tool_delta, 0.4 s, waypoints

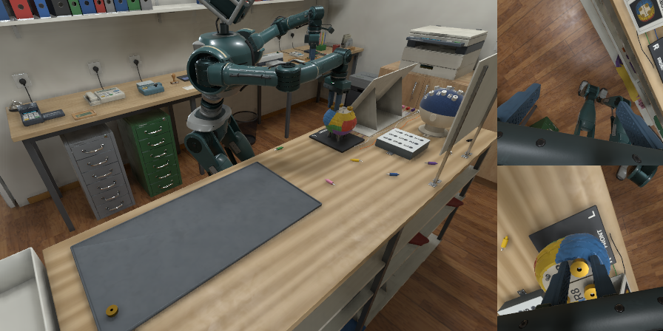R 363 478 1170, 0 100 0, -47 -1 88, 30. L 320 358 1522, 0 100 0, -13 0 -99, 110. Base. Camera 642, -1 56 83, 100 2 0

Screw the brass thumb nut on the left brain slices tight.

R500500500500500514484 L500500500
